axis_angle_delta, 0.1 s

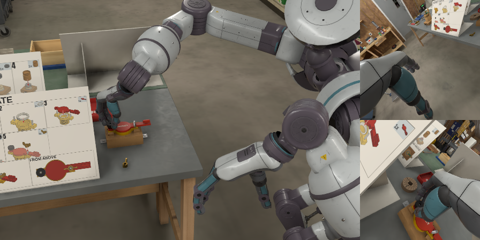R 838 -93 84, 3 -1 -100, 70 -71 3, 19, tips 21 38 153, 34 77 154, 9 77 154. L 479 496 265, 0 0 -100, -100 0 0, 119, tips 21 14 152, 30 -130 154, 6 -130 154. Base. Camera 606 1170 925, -1 -83 -55, -100 1 0

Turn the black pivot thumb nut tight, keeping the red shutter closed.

right position: 0.0 0.0 -0.1; rotation: 0.04 0.01 1.00 1.8; gripper: 2.0; thumb: 0.0 -0.1 0.0; index: 0.0 0.1 0.0; middle: 0.0 0.1 0.0
left position: 0.0 0.0 0.0
base: 0.0 0.0 0.0
